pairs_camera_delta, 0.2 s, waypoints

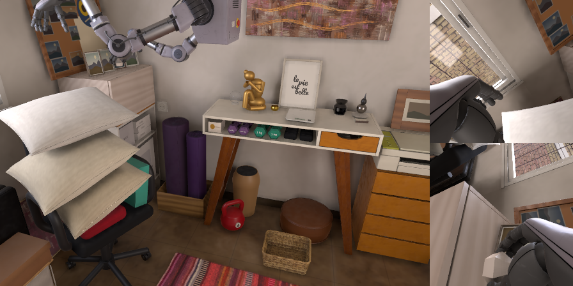R -620 -516 1962, -34 58 74, -79 25 -56, 38, tips 15 20 124, 23 73 125, 5 74 125, -11 40 59, -27 38 54. L -675 -482 1283, -1 91 42, 96 13 -25, 96, tips 15 12 123, 26 -105 124, 5 -106 125, -16 -106 122, -40 -102 103. Base. Camera 1534, 1 -91 -42

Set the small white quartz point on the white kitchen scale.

R: position x=+22 y=-29 z=-20 rotation rx=-0.1 ry=+0.1 rz=-0.1 grip=-15 thumb thumb_x=+1 thumb_y=+16 thumb_z=-3 index index_x=+0 index_y=-6 index_z=-1 middle middle_x=+0 middle_y=-10 middle_z=-3 ring ring_x=+0 ring_y=+0 ring_z=-2 little little_x=+0 little_y=+1 little_z=-1 | L: position x=+0 y=+0 z=+0
